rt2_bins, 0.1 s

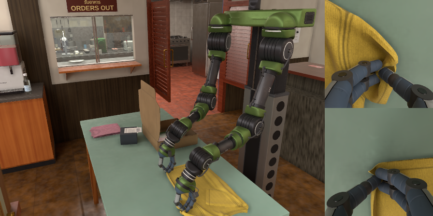R 577 48 18, 0 0 -100, -100 3 0, 0, tips 0 -5 145, 12 3 146, -12 5 146. L 632 342 18, 0 0 -100, 100 -3 0, 0, tips 0 8 145, 12 -3 147, -12 -4 147. Base. Camera 1082 1131 805, -38 -86 -34, -91 42 -2

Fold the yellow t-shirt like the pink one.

0 127 128 130 129 126 128 255 128 128 128 128 128 128 128 128 128 128 128 132 128 128 128 255 128 128 128 128 128 128 128 128 128 128 128 128
